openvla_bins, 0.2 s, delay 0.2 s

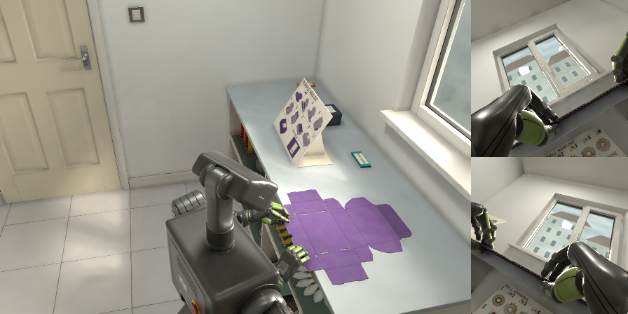R 234 350 1510, 67 -12 73, 23 -90 -36, 4, tips 14 35 125, 23 54 124, 4 54 123, -13 52 121, -28 54 109. L 201 253 1649, 94 33 7, -31 77 56, 3, tips 15 -35 125, 21 -52 126, 4 -53 123, -12 -52 121, -27 -52 109. Base. Camera 1905, 1 -83 -56

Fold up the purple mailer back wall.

128 128 128 128 128 128 72 128 130 128 128 128 128 128 128 128 128 128 128 128 131 128 128 128 128 128 128 128 75 129 125 128 127 131 128 128 128 128 127 125 129 129 126 128 128 128 128
